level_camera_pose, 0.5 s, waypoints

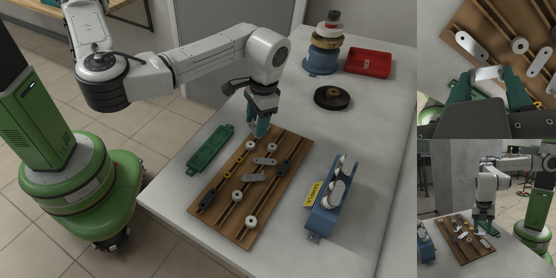R 106 524 539, -5 100 -1, 33 1 -94, 49. Base. Camera 593, -4 73 68, 100 5 0
R527631385495600499533501406049 B500500500

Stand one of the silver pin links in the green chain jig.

R510631386491599506467503406039
